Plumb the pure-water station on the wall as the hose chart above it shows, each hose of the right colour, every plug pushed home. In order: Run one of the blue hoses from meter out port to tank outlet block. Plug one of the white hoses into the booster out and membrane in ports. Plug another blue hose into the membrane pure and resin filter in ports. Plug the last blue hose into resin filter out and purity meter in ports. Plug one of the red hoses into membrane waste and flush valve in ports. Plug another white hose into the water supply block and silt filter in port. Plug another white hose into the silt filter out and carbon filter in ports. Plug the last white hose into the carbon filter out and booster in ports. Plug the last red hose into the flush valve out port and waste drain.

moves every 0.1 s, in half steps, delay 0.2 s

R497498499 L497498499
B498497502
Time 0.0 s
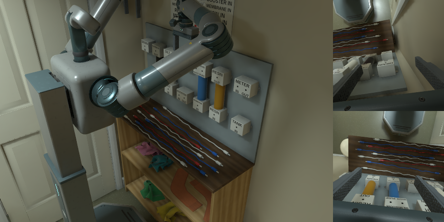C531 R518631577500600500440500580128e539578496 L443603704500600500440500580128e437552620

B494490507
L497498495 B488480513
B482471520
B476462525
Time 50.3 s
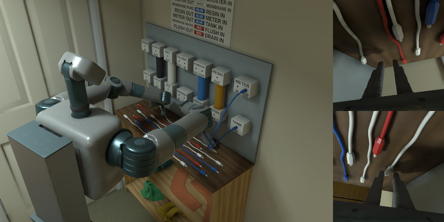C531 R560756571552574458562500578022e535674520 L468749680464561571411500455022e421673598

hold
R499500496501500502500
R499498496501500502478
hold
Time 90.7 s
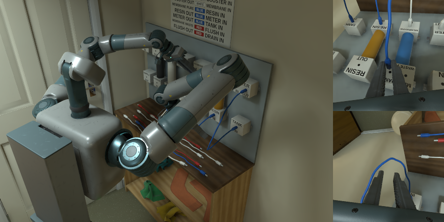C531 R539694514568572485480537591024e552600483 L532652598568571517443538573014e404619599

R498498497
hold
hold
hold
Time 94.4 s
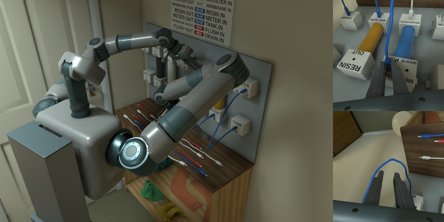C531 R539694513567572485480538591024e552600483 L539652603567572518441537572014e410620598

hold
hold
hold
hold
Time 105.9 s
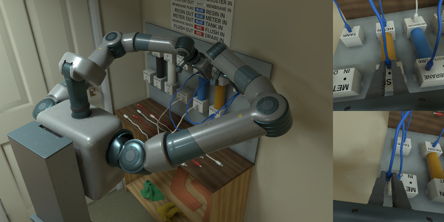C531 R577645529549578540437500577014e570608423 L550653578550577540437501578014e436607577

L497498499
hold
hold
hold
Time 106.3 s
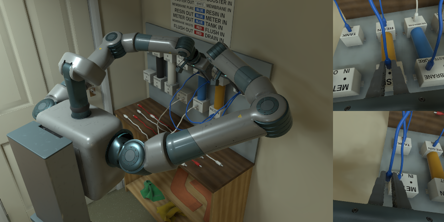C531 R578645529549578540437500577014e570608423 L550653578550577540437501578014e436607577

R493496500 L494496499
R491496501
hold
hold
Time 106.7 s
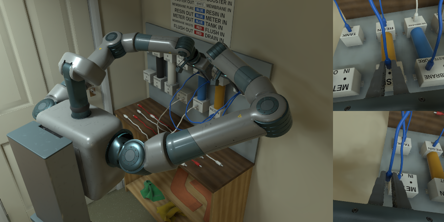C531 R577645529549578540437500577014e570608423 L550653578550577540437501578014e436607577

L496498501
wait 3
L497496499
L500492500502500499500
L503490501
L506490501
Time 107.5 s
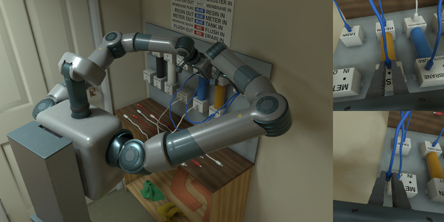C531 R577645529549578540437500577014e570608423 L550653578550577540437501578014e436607577

L509492506502500499500
L513494508
L515496512
L516498514
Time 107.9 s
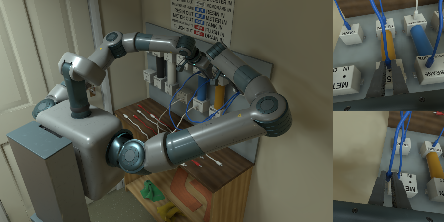C531 R577645529549578540437500577014e570608423 L552652579550577540437500578014e437607576

L513498513
L512498511
L509498511
hold
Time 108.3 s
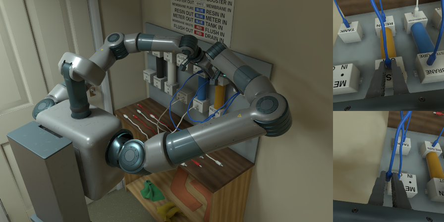C531 R577645529549578540437500577014e570608423 L554652580550577540437500578014e439608575

hold
hold
L507498510502500496500
L510498515504500495500
L515496519506500494500
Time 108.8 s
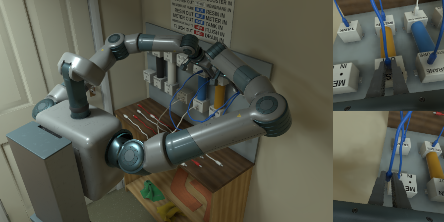C531 R577645529549578540437500577014e570608423 L555652581550577540437500578014e439608575

L517496522
L517496522
R501500502 L512496518502498496500
L503498508
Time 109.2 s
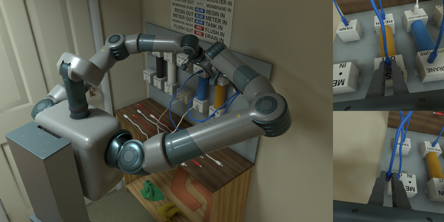C531 R576644529549578540437500577014e570608423 L556652582550577541437500578014e440609575

L497500499501500497500
L495500496
L494500494
L494500494500500500500
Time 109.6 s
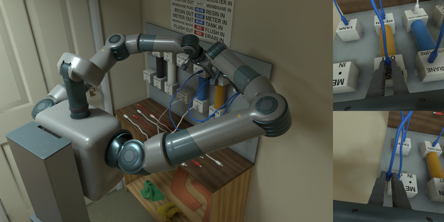C531 R577645529549578540437500577014e570608423 L556652582550576541437500578014e440609575

hold
hold
hold
hold
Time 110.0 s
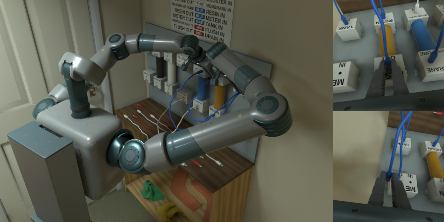C531 R577645529549578540437500577014e570608423 L556652582550576541437500578014e439608575

hold
L497498499
L501498504500500500510
hold
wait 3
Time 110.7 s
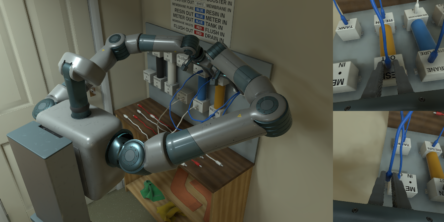C531 R577645529549578540437500577014e570608423 L556652582550576541437500578024e440609575

L496496501
hold
hold
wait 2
L493488497
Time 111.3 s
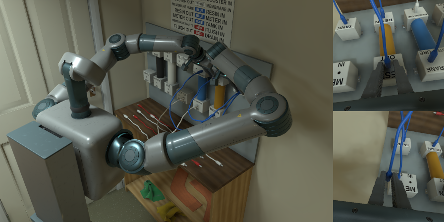C531 R577645529549578540437500577014e570608423 L556652582550576541437500578024e440609575

L488478493
R494498502 L473462491500498500500
R492500505 L453450490500496500500
R487502513 L425444491500492500500
R483504521 L400448496500490500500
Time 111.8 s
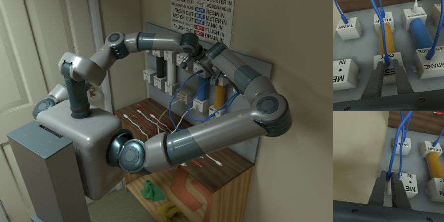C531 R577645530549578540437500577014e570608424 L554647581550576542436500577024e438606575

R480506527 L380454499500486500500
R477508531 L369460504498480501500
R476510537 L361470507498472501500
R474512541501500502500 L357480507498466501500
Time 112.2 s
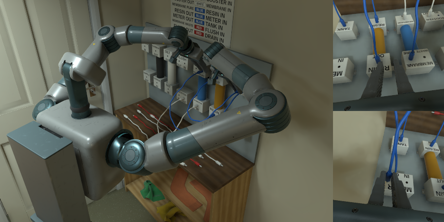C531 R574646533549578540437500577014e570606428 L537640581548575545431500572024e425598579

R473514544 L353490505499460503500
R471516547 L353494505499458503500e428460504
R472516549 L356498503499456503500
R476518547 L365498502499458503500
